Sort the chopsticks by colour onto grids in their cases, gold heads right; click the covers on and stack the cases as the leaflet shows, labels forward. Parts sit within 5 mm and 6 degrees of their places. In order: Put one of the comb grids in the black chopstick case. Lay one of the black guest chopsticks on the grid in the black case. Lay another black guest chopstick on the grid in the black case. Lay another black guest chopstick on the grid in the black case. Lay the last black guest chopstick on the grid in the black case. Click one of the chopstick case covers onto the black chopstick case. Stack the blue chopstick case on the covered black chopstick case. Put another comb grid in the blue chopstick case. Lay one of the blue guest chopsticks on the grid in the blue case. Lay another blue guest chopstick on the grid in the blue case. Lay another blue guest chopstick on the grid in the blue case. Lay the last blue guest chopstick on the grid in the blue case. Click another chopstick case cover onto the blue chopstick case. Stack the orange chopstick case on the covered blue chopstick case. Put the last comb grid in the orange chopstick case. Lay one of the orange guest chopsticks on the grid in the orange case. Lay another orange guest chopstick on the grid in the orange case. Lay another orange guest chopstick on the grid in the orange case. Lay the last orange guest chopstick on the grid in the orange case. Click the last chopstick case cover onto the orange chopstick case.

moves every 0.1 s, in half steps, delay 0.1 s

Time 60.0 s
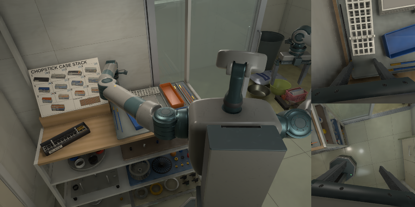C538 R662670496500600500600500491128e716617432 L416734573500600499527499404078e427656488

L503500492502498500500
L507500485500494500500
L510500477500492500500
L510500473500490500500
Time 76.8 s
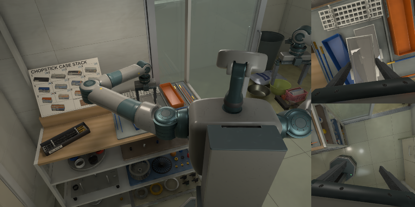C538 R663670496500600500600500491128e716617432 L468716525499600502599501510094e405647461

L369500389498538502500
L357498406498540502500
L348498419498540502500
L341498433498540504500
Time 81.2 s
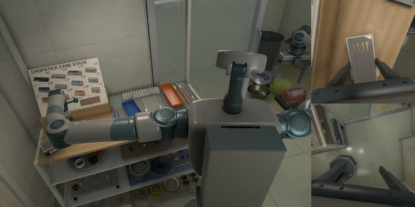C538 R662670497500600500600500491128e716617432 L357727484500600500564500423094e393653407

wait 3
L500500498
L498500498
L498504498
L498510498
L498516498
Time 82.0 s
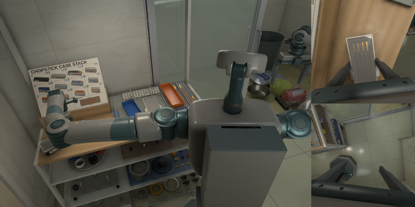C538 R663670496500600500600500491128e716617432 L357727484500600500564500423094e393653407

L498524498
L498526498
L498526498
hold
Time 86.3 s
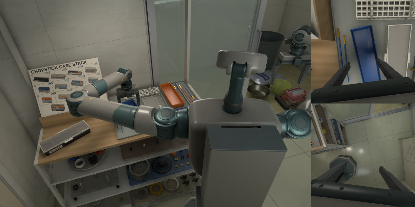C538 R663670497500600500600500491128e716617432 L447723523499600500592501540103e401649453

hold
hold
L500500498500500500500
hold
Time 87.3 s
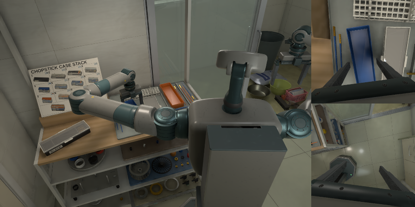C538 R663670496500600500600500491128e716617432 L449726524499600500590500543103e402650454

L500528498
L500518498
hold
hold
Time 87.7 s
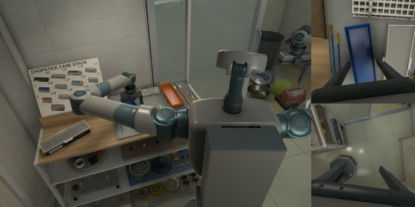C538 R662670496500600500600500491128e716617432 L449731524500600500590500543103e402651454

hold
L500498498500500500460
L500498498500500500460
L500498498500500500460
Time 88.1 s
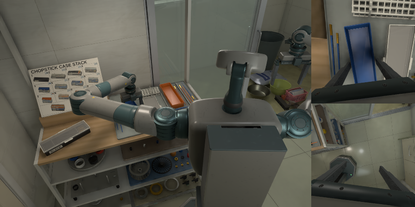C538 R663670496500600500600500491128e716617432 L449731524500600500590500543085e402651454

L500498498500500500490
L500498498500500500490
L500498498500500500490
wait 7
L500500498
hold
hold
L497490490
L494478479500504500500
L484448455500514500500
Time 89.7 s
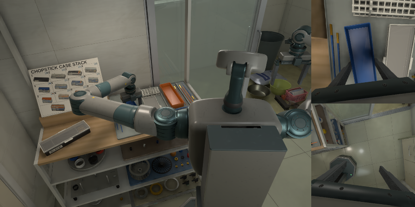C538 R662670497500600500600500491128e716617432 L448730523499600500591501542085e401651453

L472422425502526500500
L450412398502536500500
L430420376502544500500
L406444374500550500500
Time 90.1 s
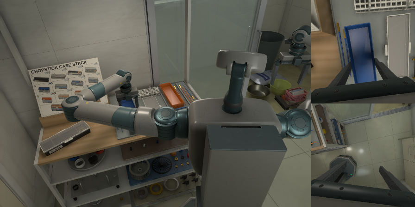C538 R663670496500600500600500491128e716617432 L441717509499600502597500525085e396650436

L385470382500552502500
L368488403500554502500e488524351
L354496422502554504500e495528365
L346498441502552504500
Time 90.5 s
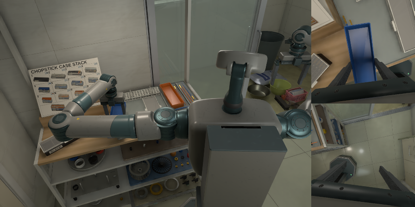C538 R662670496500600500600500491128e716617432 L421714492500600503600501494085e393653410

L339498457502552504500
L334498468502552504500
L333498478502554506500e503504464
Re498496500 L333496484502554506500e503504484
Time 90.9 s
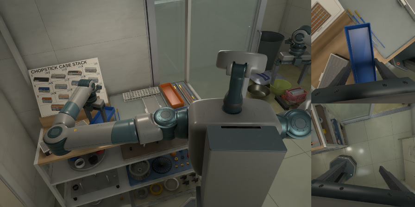C538 R662670496500600500600500491128e716617432 L394714486500600504593502464085e393655398

L333496484502554506500e500502500
L333496482503552506500e500498506
L337498477503550506500e499498512
L354502472503546508500e497498518
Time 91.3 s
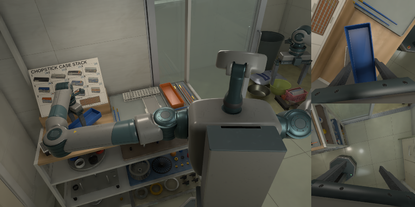C538 R662670496500600500600500491128e716617432 L367714483500600506578504438085e394655398

L378508470501540508500
L416512475502528506500
L449512484500516504500
L477508492
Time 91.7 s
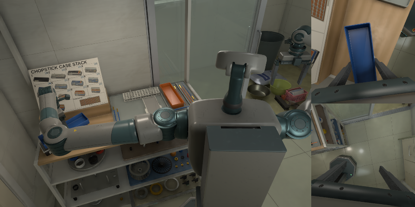C538 R662670496500600500600500491128e716617432 L350716478499600507565506425085e393655400

hold
hold
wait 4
L504494498
hold
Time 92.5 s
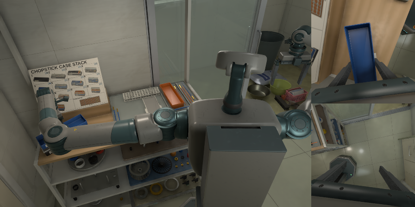C538 R662670496500600500600500491128e716617432 L349717478498600507564507424085e393655400

hold
hold
L502502498502502500500
L502508498
L502514496
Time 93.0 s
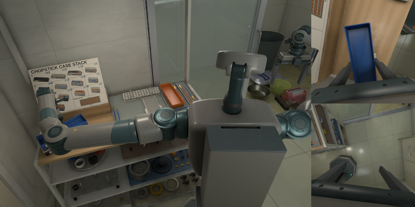C538 R662670496500600500600500491128e716617432 L349717478498600507564507424085e393655400

L502516496
hold
L502504496
L500500494
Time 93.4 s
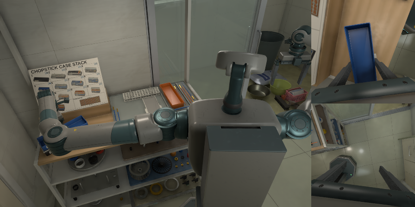C538 R662670496500600500600500491128e716617432 L349720478498600507564507423085e393655399

L501498492
L500500494496500498500
L500502496492500495500
L500504500488500495500
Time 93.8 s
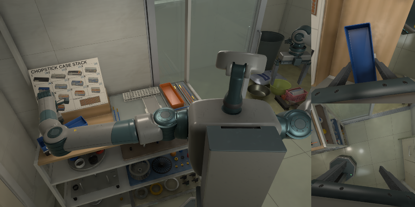C538 R662670496500600500600500491128e716617432 L349720477499600507564506423085e393655400

L500504500490500497500
L502502500
L502502498496500502500
hold
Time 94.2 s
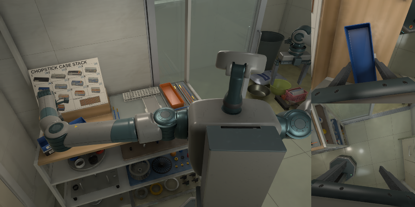C538 R662670497500600500600500491128e716617432 L349722478500600501564501423085e393654404

L502500500
L502498500
hold
hold
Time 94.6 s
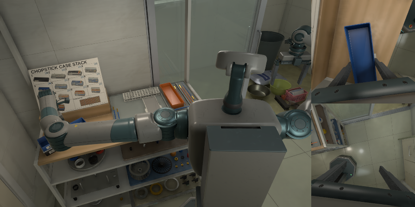C538 R662670496500600500600500491128e716617432 L349722478500600501564500423085e393654404

L502496498500500500510
L502496498500500500509
hold
hold
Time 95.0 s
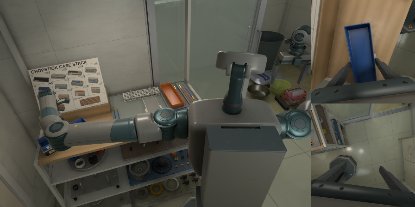C538 R662670496500600500600500491128e716617432 L349722478500600500564500423094e393654404

hold
L502488498
L502474498
L508454501500502500500
L520440504500506500500
L547446514500518502500e502502494
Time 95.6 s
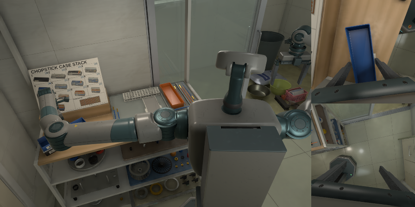C538 R662670496500600500600500491128e716617432 L350718478500600501563500423094e393653404

L578464525500528502500e500504494
L613482541500542500500e500502500
L638492554500552500500e499498514
L651496569500558498500e499498532
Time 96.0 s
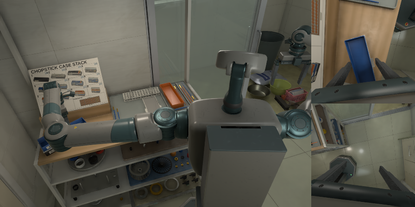C538 R662670496500600500600500491128e716617432 L363712483499600501549501413094e393654404

L656496579500560498500
L653498591500560498500
L649498597500562498460
L644500604500562498460
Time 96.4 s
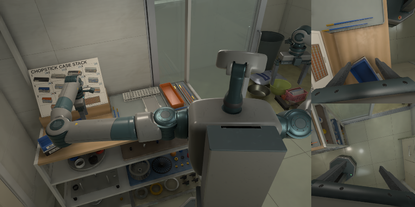C538 R662670496500600500600500491128e716617432 L387712497499600501517501402094e393652414

L639498610500562498460
L635498615500560498465
L633498617500560498500
L629498621500560498500
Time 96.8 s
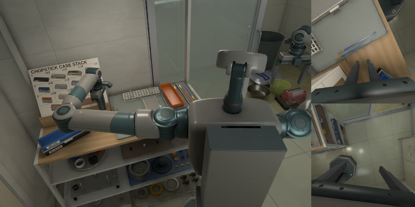C538 R662670496500600500600500491128e716617432 L410712516500600500482500402020e396649435

L624498625500562500500e552480647
L622498626500562500500
L620496628502562500500
L620496626502560500500
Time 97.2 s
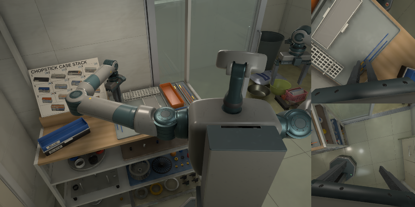C538 R662670496500600500600500491128e716617432 L430712537500600499449500414020e405646460

L620498626502560500500
L620498626502560500500
L622498626502560500500e614492630
L622506624502560500500e626494627
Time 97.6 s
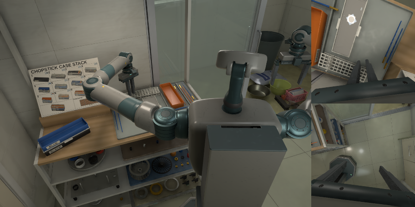C538 R662670496500600500600500491128e716617432 L450712559500600499422500437020e421645482

L621516620502560500500
L612534606502554500500
L595550586502546500500
L567548558502532500500
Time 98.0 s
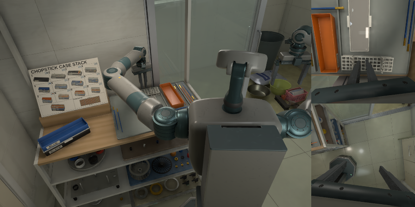C538 R663670496500600500600500491128e716617432 L469716578501600499406500466020e442646500

L539538533502518500500
L517520515504508500500
hold
hold
